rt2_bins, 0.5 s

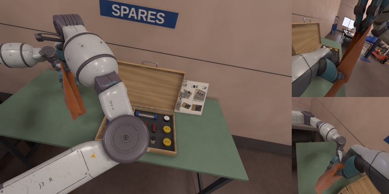R 630 53 524, -8 3 -100, 42 91 -1, 0, tips 21 51 154, 30 64 155, 8 61 154. L 629 107 346, -61 -49 -62, -63 77 1, 0, tips 20 -49 154, 31 -63 155, 8 -60 155. Base. Camera 296 -562 928, 67 31 -67, 52 -84 13

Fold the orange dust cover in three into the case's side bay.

0 128 122 131 126 128 79 254 128 128 128 128 128 128 128 128 128 141 135 136 138 116 128 255 128 128 128 128 128 128 128 128 128 128 128 128
